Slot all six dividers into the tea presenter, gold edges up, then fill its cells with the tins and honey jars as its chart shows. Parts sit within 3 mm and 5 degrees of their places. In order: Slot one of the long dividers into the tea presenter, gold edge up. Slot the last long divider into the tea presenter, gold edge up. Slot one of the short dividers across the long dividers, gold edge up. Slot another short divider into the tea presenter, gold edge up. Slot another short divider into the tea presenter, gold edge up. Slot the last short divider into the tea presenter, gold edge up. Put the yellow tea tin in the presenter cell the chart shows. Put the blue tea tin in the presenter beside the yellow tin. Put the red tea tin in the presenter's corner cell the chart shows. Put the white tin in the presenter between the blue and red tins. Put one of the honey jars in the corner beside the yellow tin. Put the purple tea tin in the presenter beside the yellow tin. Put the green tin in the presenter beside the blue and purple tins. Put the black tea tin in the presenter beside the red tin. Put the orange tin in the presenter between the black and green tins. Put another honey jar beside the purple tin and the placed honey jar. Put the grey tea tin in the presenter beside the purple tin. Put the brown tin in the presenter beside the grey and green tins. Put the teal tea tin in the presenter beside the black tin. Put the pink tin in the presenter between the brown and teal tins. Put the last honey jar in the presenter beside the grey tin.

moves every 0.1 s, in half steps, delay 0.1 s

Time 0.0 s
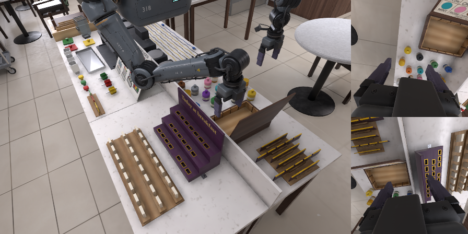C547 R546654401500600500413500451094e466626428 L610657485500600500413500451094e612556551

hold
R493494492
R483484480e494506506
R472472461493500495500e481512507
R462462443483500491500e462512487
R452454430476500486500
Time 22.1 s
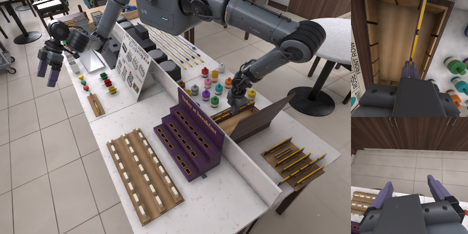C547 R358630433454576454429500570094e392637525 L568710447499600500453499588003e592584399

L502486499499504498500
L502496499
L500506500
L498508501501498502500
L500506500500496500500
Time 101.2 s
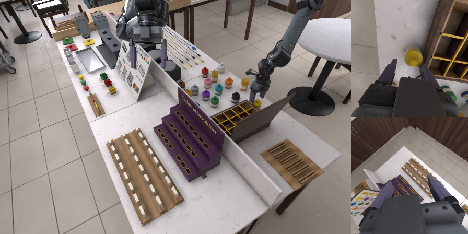C547 R473605408494576436400500510094e441612500 L607715478500600500412500453066e655600516

hold
L500484500500500500497
L499470498
L500464493
L501470486
L501486478
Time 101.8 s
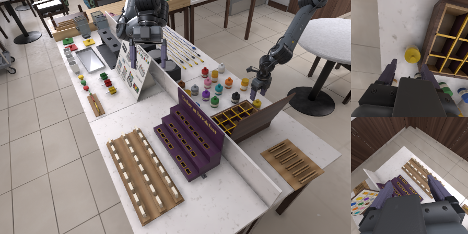C547 R473605408494576436400500510094e441612500 L607709477500600500412500453064e657597516

L500502477
L499506487
hold
hold
hold
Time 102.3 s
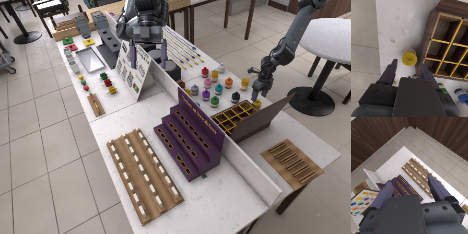C547 R473605408494576436400500510094e441612500 L607709473500600500412500453063e656598515

L500522500500500500460
L500538500500500500460
L498532501500500500460
L502518499500500500460
L502508499500500500460
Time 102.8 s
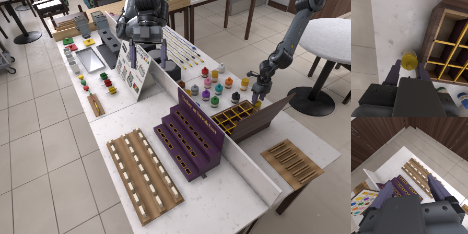C547 R473605408494576436400500510094e441612500 L608715473500600500412500452031e654601515

L500502500500500500468
hold
hold
hold
hold
L500496500
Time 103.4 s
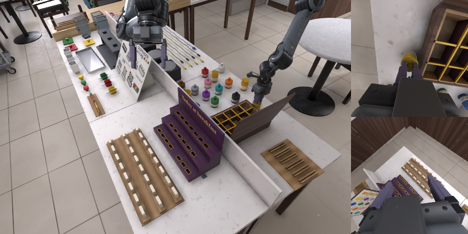C547 R473605408494576436400500510094e441612500 L608715473500600500412500452016e653601515

L500490500
L500476500
L500458500
L499432498
L498416497e527460491
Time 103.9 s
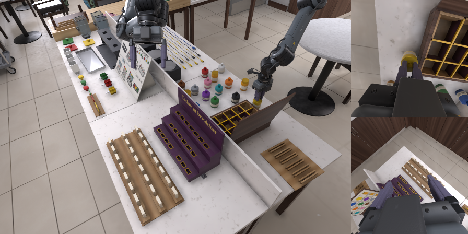C547 R473605408494576436400500510094e441612500 L607706473500600500412500452016e657597515

L488424484
L475444468
L455466447
L440482429
L431492418
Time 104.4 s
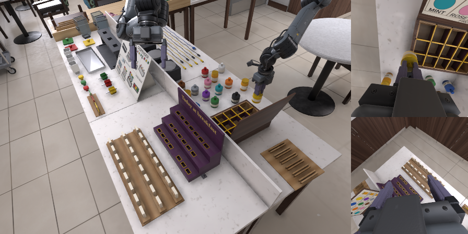C547 R473605408494576436400500510094e441612500 L600692464500600500412500452016e656595509

L429496414
L430500416
L430502416
L430504416
L433506417
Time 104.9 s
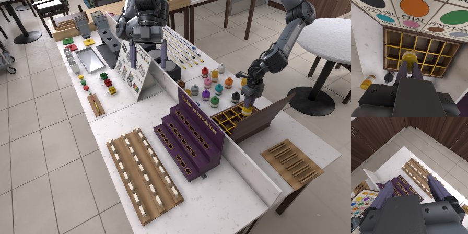C547 R473605408494576436400500510094e441612500 L581692441500600501412500452016e635605491

L436516422
L444526431
L460530451
L477528472
L493518488
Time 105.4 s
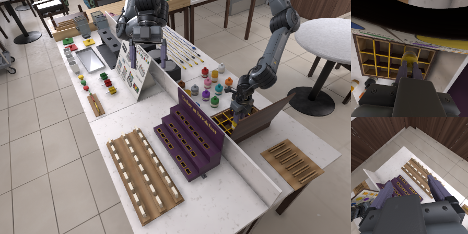C547 R473605408494576436400500510094e441612500 L567698423500600501412500453016e614606477

hold
hold
L500500500
L498502501
L500508500
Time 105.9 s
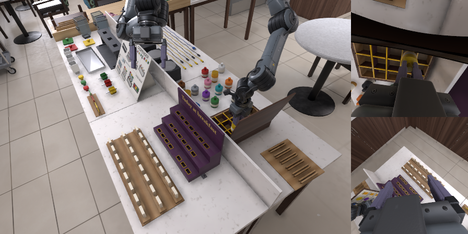C547 R473605408494576436400500510094e441612500 L566700422500600500412500452016e611606476

L501516502
L501526502
L501536502
L500542500
L500540500
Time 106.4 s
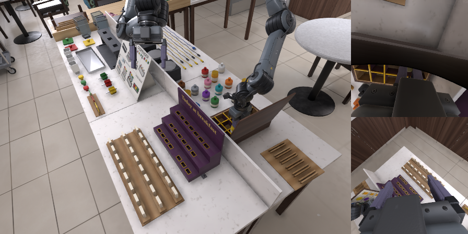C547 R473605408494576436400500510094e441612500 L566708422500600501412500452016e608607476

L500530500
L500518500
L500508500
L500502500
hold
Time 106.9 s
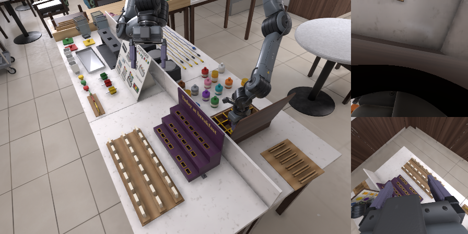C547 R473605408494576436400500510094e441612500 L566712422500600500412500452016e605608476

hold
L500500500500500500540
L500498500500500500540
L500498500500500500540
L500500500500500500540
L500498500500500500540
L498494501500502500534
L496480505500504500500e517496497
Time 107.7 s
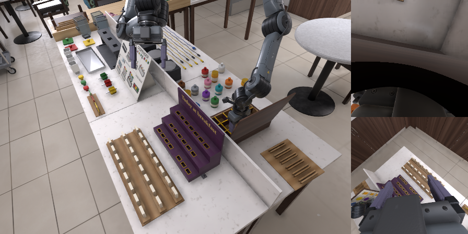C547 R473605408494576436400500510094e441612500 L566712422500600500412500453061e606607476

L491468512500508500500e525496499
L479470524497518499500e523500507
L468480537497526499500
L460490546497532499500
L457496546495536499500
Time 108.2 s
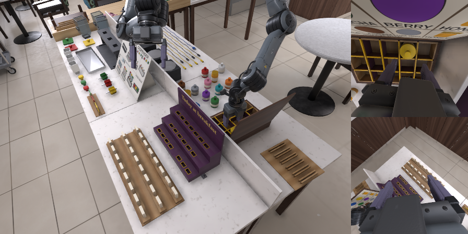C547 R473605408494576436400500510094e441612500 L561706429500600498405500467066e610607478

L457498549493536500500
L456500551493536500500
L457500549495536499500
L454500548495536499500
L454500548494538501500
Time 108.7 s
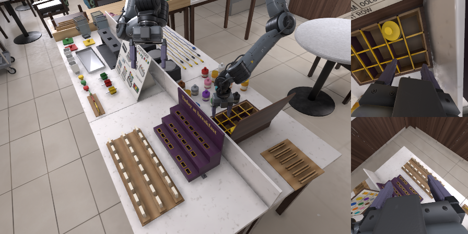C547 R473605408494576436400500510094e441612500 L547705443500600491400500505066e612610482

L455500550494538501500
L457500549494536501500e497500499
L454500548492536502500e495500496
L455500550493536504500
L454500552495536503500
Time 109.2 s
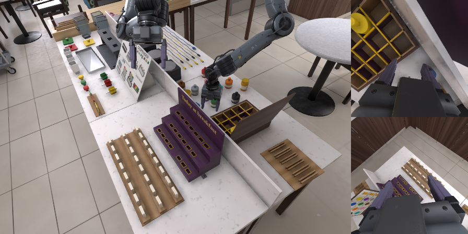C547 R473605408494576436400500510094e441612500 L536705455495599486407500536066e611611482

L455500550495536503500
L454502548495536503500
L456506547497534502500
L458508543500532500500
L468514533500524500500
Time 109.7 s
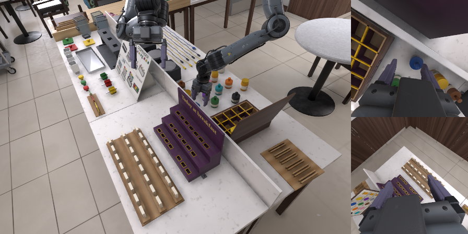C547 R473605408494576436400500510094e441612500 L523706469488598485424500565066e607612482

L478518522501516502500
L488514512501508502500
L497504502e494496494
L500500500500500500500
hold
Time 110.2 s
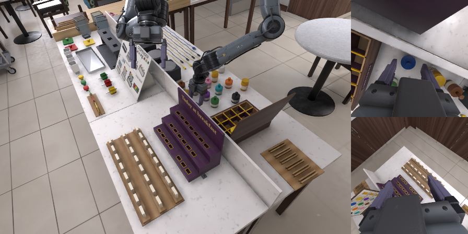C547 R473605408494576436400500510094e441612500 L519709473486598487431500573066e602612481

L501502502500500500460
L502518499500500500460
L503534498500500500460
L504530500
L503518501500500500460
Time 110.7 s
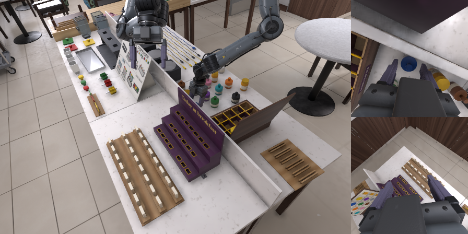C547 R473605408494576436400500510094e441612500 L520714473486598487432500573053e601613482

L500508500500500500460
L500502500500500500468
hold
hold
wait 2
L500496500
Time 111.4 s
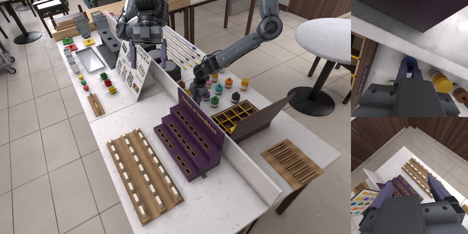C547 R473605408494576436400500510094e441612500 L520715473486598487432500573016e600613482

L500492500
L502478496500498500500
L508462493500494500500
L519444484500488500500e530488492
L531432477500480500500e540486493
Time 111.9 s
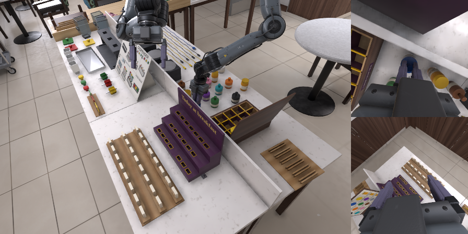C547 R473605408494576436400500510094e441612500 L521709472486598486429500571016e603613482

L541432467500474500500
L546444464502470499500
L550468462502468499500
L550488459500468500500
L553498460499466498500
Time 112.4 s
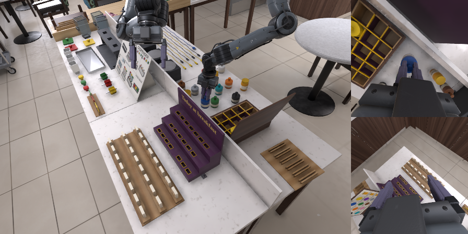C547 R473605408494576436400500510094e441612500 L533695462490598484413499549016e614610482

L555500459499466498500
L555500459500464500500e530490503
L555498456500464500500
L554496454500466500500
L555496459500464500500
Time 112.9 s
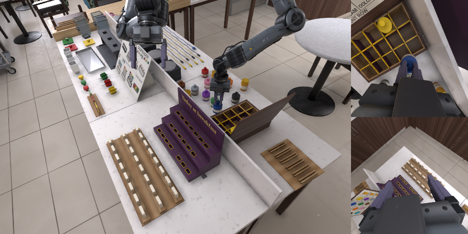C547 R473605408494576436400500510094e441612500 L548694451496598482402500518016e622608484

L557494460500464500500
L556494458500466500500
L555496459499464498500
L555496459499464498500
L554496457500464500500e514490496
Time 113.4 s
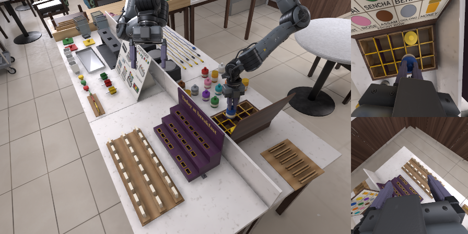C547 R473605408494576436400500510094e441612500 L564693440503598481401500484016e627607486

L555500459500466500500e513488495
L551510461500468500500
L542522469500472500500
L529530478500482500500
L518530487497490499500
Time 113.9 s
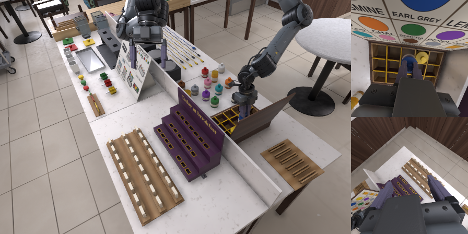C547 R473605408494576436400500510094e441612500 L578697429508598484411500455016e629605485

L509518495497494499500
L502506499500498500500
hold
hold
hold
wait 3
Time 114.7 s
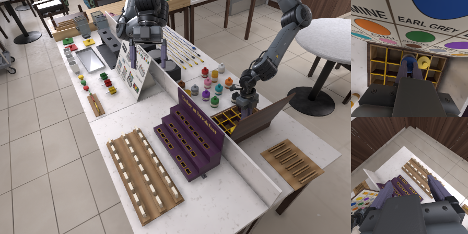C547 R473605408494576436400500510094e441612500 L579700428509598483412500453016e629606485

L499498498
hold
L500500500
hold
L501504502
L500510500
L500520500
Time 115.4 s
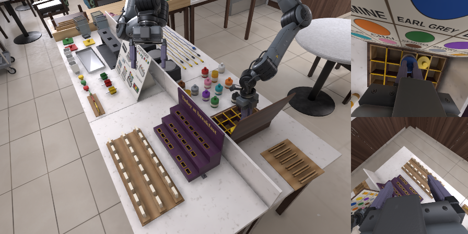C547 R473605408494576436400500510094e441612500 L579700428509598483412500453016e629606485

L500532500
L500540500
L500542500
L500536500
L500524500
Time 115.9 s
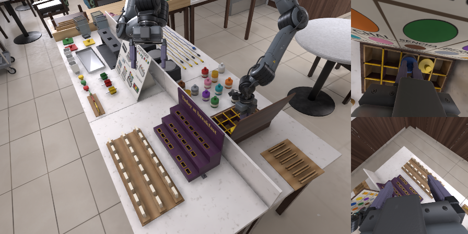C547 R473605408494576436400500510094e441612500 L579710428509598483412500453016e625608486

L500512500
L500506500
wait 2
L500500500500500500540
L500500500500500500540
L500500500500500500540
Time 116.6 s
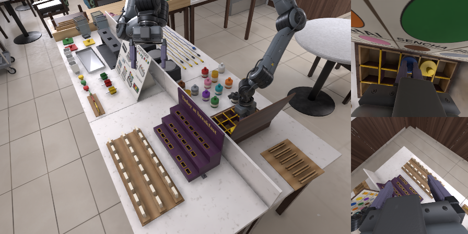C547 R473605408494576436400500510094e441612500 L579712428509598483412500453016e624609486

L500500500500500500540
L500498500500500500540
L499494503500500500534
L497482511
L494470525e522494506
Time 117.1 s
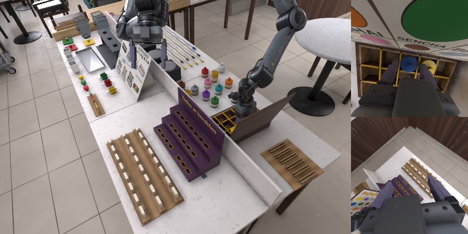C547 R473605408494576436400500510094e441612500 L579711429509598483412500453065e624608486

L486470552501500502500e528498516
L479478579503500501500e527506531
L474490598505500501500e520512539
L472496602505500501500e517514541
L472498602504500502500e514514540
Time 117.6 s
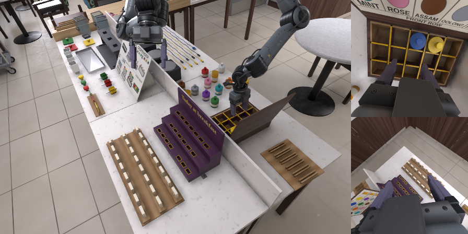C547 R473605408494576436400500510094e441612500 L573705448508599485412500453066e631609492

L471500605505500504500e512514540
L471500605506500503500e509514539
L471500605505500501500
L470500603505500501500e503522556
L471502605506500503500e503522561
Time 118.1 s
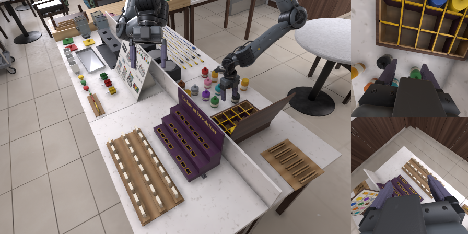C547 R473605408494576436400500510094e441612500 L565705476506599490412500453066e634613504

L471502605e504518562
L472500602504500502500
L471500605506500503500
L473500604
L471500605504500502500
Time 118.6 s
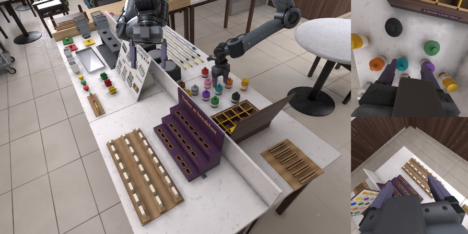C547 R473605408494576436400500510094e441612500 L557705505503600495412500453066e635617518

L473502604505500504500e493502495
L470500603505500504500e485506490
L472500602506500503500e480510498
L471502605e471514498
L473504604504500502500e460518491
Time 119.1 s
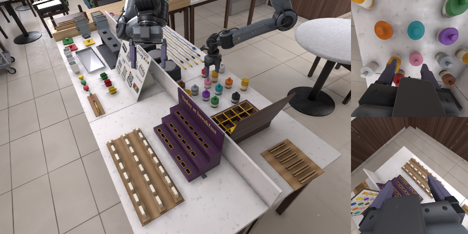C547 R473605408494576436400500510094e441612500 L549705534501600499412500452066e632619518

L473506597e454520492
L476510586e452520500
L483514566
L489516541
L495510519
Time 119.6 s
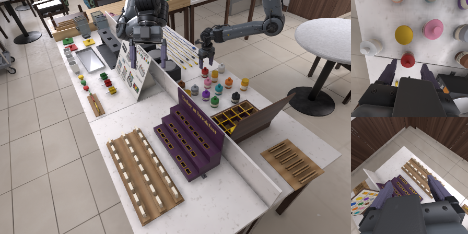C547 R473605408494576436400500510094e441612500 L542708556500600500412500453066e620624517

hold
hold
hold
L499520503500500500460
L500538504500500500460
L499532503500500500460
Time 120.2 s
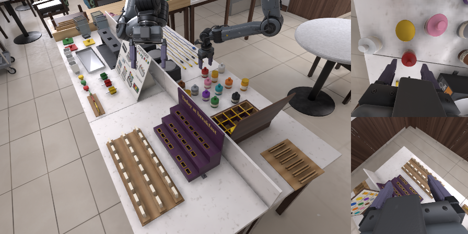C547 R473605408494576436400500510094e441612500 L542712558500600500412500453066e616625518

L500516500
L500506500
L500502500500500500460
L500500500500500500463
hold
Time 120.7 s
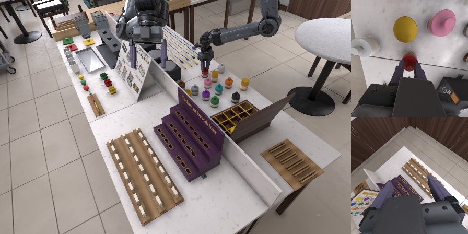C547 R473605408494576436400500510094e441612500 L542715559500600500412500453026e616625519

hold
hold
L500496500
L500492500
L499478494
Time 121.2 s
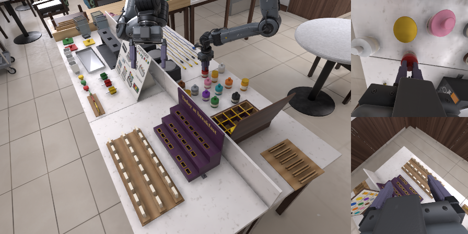C547 R473605408494576436400500510094e441612500 L542715559500600500412500452016e616625518

L499462487
L500444468
L500434449
L505432432
L514440425
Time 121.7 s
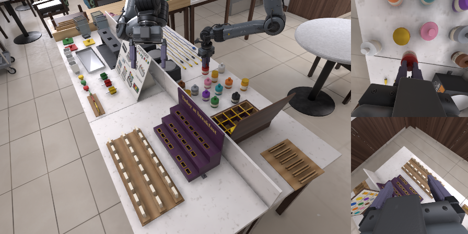C547 R473605408494576436400500510094e441612500 L542701550500600500412500453016e626622520

L532456416
L544474412
L551488408
L551496408
L551500408e502488591
